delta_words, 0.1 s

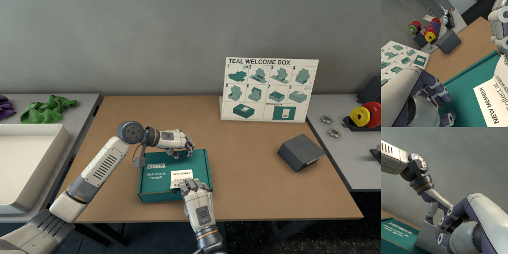R -24 542 236, -37 52 77, -5 -84 54, 0, tips 15 42 124, 21 53 125, 4 53 125, -12 52 121, -28 50 109. L -24 572 373, 31 95 7, -93 31 -17, 15, tips 15 -32 124, 21 -62 125, 4 -63 125, -12 -63 121, -27 -65 109. Base. Head 6 48. Camera 671, 0 74 67, 100 0 0

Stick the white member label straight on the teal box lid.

R left 1 up 18 away 12 tipaway 0t501509497i500495498m500498499r500500500l500501500 L down 4 tipaway 0 open 3t501502501i500500500m500500500r500500500l500499500 B500500500
